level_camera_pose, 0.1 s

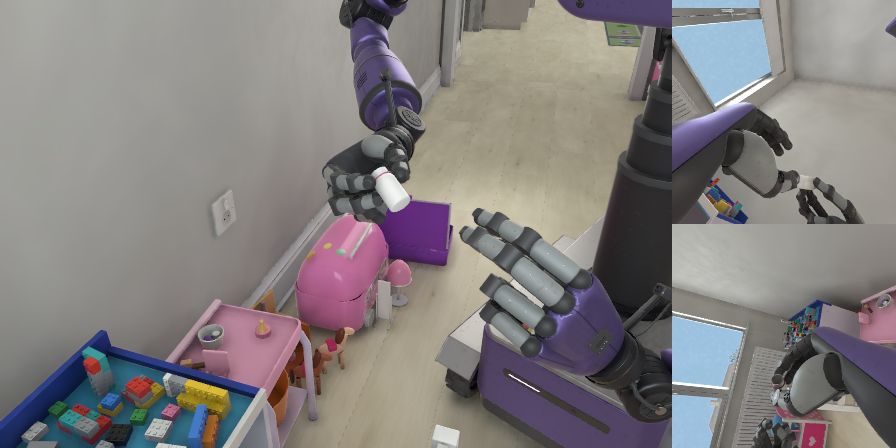R 62 388 778, 27 -24 -93, -88 33 -34, 26, tips 26 55 217, 42 107 219, 11 107 219, -17 75 98, -39 74 89. L 198 419 658, -72 -34 61, 29 65 70, 50, tips 26 -44 218, 42 -120 220, 11 -120 219, -18 -70 116, -38 -69 104. Camera 1078, -2 51 86, 100 4 0
R515597445527476407412533466026t500500500i500500500m500500500r500500500l500500500 L550605414428466561529565570050t500500500i500500500m500500500r500500500l500500500

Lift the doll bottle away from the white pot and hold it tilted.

R520595443531472409419542460011t502516496i498492498m500493498r500500499l501499500 L546604417433462564524570567050
